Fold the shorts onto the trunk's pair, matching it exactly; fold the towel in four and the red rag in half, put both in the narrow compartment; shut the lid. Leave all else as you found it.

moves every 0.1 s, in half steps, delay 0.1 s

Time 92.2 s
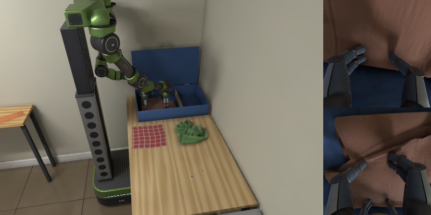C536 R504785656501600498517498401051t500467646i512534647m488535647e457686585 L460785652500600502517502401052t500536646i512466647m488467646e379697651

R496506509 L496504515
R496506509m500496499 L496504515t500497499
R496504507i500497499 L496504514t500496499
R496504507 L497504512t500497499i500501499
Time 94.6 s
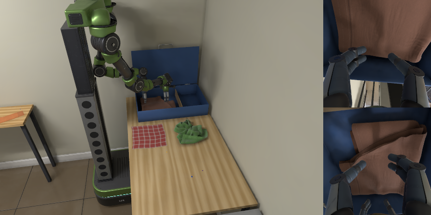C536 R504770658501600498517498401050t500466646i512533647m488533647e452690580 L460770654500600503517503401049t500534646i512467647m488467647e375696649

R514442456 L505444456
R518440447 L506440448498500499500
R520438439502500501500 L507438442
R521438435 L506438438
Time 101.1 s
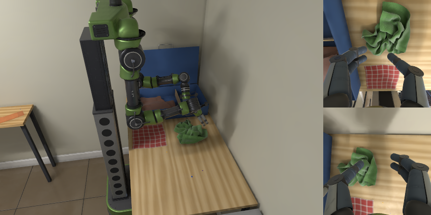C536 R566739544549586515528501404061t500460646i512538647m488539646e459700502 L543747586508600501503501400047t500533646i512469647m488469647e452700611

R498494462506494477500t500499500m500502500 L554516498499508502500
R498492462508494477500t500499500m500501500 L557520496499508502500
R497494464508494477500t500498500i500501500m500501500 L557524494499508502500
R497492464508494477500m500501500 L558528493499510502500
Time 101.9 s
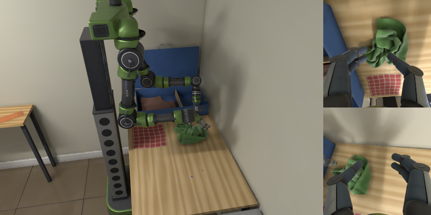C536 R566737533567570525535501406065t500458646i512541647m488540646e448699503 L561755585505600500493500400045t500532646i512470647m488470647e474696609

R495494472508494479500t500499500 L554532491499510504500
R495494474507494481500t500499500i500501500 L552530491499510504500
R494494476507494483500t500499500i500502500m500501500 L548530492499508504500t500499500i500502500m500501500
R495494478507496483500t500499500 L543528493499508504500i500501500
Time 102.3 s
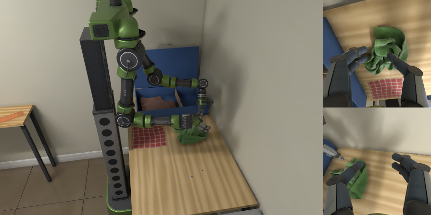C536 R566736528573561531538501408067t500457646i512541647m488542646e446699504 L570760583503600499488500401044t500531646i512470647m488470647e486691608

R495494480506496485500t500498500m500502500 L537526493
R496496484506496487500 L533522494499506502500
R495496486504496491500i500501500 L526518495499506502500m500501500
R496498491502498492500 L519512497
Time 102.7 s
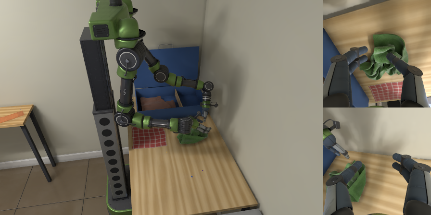C536 R565735525577553535541500409070t500456646i512543647m488543646e445699506 L577765582500600499484499401043t500530646i512471647m488470647e497684607

R498498493 L513508497
hold
hold
hold
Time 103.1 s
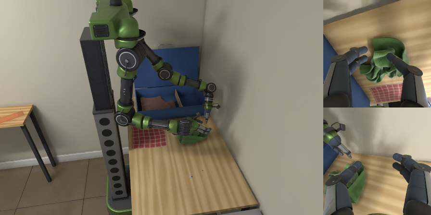C536 R565735524579550536542500409071t500455646i512543647m488543646e445699507 L580767581500600499482499402042t500530646i512471647m488471647e503680606

L498498501
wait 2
R498502499 L498502501
R498516499e502518499 L498514501e504514501
R498534499e502536499 L498534499e504532499
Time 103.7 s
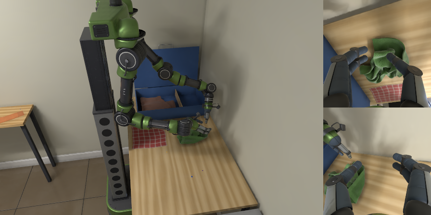C536 R565735524579550536541500409071t500455646i512543647m488544646e445699507 L580767581500600499482499402042t500530646i512471647m488471647e503679606

R498554501e502552499 L498554499e506546500
R498566501e504558499 L498566499e511548499
R498566501e502558499 L498564499e510550501
R498560499e502558499 L498560501e506552500
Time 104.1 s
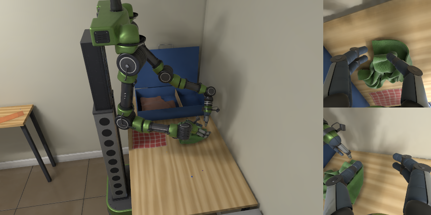C536 R565745524579550536542500409071t500455645i512543647m488544646e445707507 L580777581500600499482499402042t500530646i512471647m488471647e504687606

R498554499e502558501 L498556501e502554501
R498546499e502558501 L496546501e498560501
R498530501e502546501 L498530501e494550500
hold
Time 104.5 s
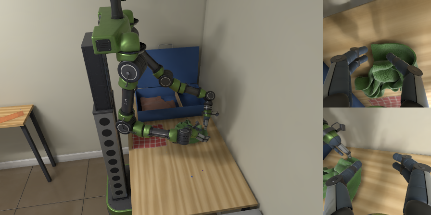C536 R565753524579550536541500409071t500455646i512543647m488544646e445714507 L580784581500600499482499402042t500530646i512471647m488471647e504694606

hold
hold
hold
L496502499
L496506499
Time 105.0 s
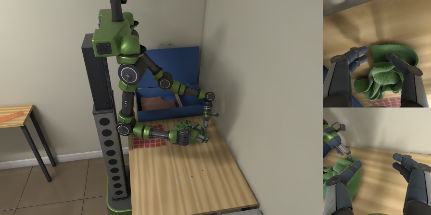C536 R565754524579550536542500409071t500455645i512543647m488544646e445717507 L580786582500600499482499402042t500530646i512471647m488471647e503698606

L496512501
L496516501
L495520503
L498522501
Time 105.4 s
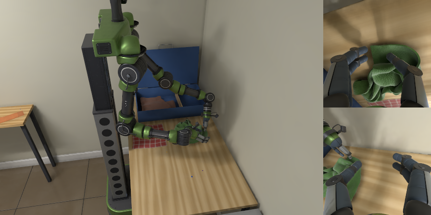C536 R565754524579550536541500409071t500455646i512543647m488544646e445717507 L580788581500600499482499402042t500530646i512471647m488471647e504698606

L495524503
L496522501
L496518501
L498512501
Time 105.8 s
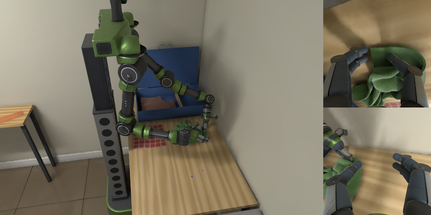C536 R565754524579550536541500409071t500455646i512543647m488544646e445717507 L580792582500600499482499402042t500530646i512471647m488471647e506695606

hold
hold
hold
hold
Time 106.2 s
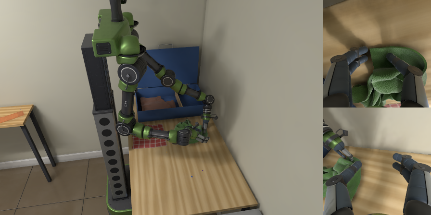C536 R565754524579550536541500409071t500455646i512543647m488544646e445717507 L580792582500600498482498402042t500530645i512471647m488471647e508694606

hold
L496504501t500498500i500502500m500502500
Lt500494499i500505499m500505499
Lt500490497i500509498m500508498
Lt500488497i500509498m500508498
Lt500486496i500511497m500511497
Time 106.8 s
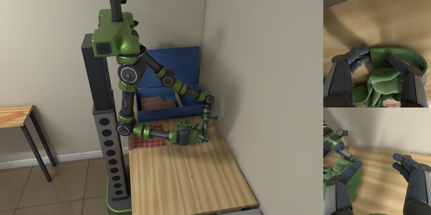C536 R565754524579550536541500409071t500455646i512543647m488544646e445717507 L580792582500600498482498402034t500526644i512475646m488475646e508694606

L496500499t500491499i500507499m500507499
Li500505500m500505500
L497500497t500499502m500502501
L497500497t500501502i500501501
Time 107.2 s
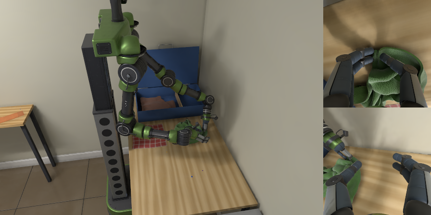C536 R565754524579550536541500409071t500455646i512543647m488544646e445717507 L580793581500600498482498402012t500514642i512484644m488484644e508694606

L495500495t500502502i500500501m500500501
Li500499501
L495502495t500504502i500498501m500498501
L495502495t500506503i500498501m500498501
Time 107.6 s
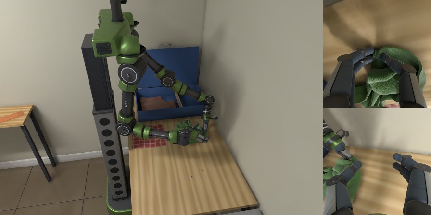C536 R565754524579550536541500409071t500455645i512543647m488544646e445717507 L580793581500600498482498402012t500514643i512484646m488484645e508694606

L494502492502500501500t500506503i500498501m500498501
L494502492t500503501i500501500m500501500
L494502492t500496499i500506498m500505498
L494502492t500489496i500512496m500511496
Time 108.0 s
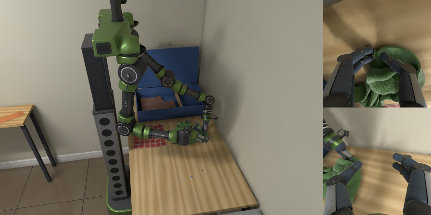C536 R565754524579550536541500409071t500455645i512543647m488544646e445717507 L580792580500600499482499402015t500515644i512483647m488482646e508694605

L494502492t500483492i500516494m500516494
Lt500482491i500516493m500515494
L495500495502500499500i500514494m500514495
Lt500484492i500514494
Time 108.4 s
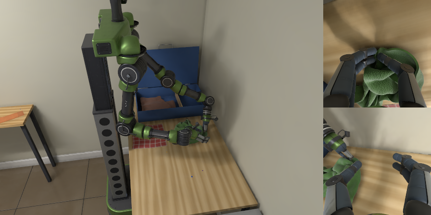C536 R565754524579550536541500409071t500455645i512543647m488544646e445717507 L579793579500600499482499402001t500508641i512490644m488490644e508694604

L495500495m500514494
Lt500483492i500514494m500515494
hold
Lt500483491i500515494
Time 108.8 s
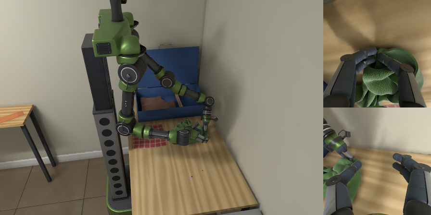C536 R565754524579550536541500409071t500455646i512543647m488544646e445717507 L579793578500600500482500402000t500508642i512491644m488490644e507695604

Lm500516493
hold
Lt500483491
Li500516493
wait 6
R498496499 L496496499
R498486499e502486501 L496486499e504482499
R498468499e502470501 L496470499e504466499
R498450499e502454501 L496450501e502450501
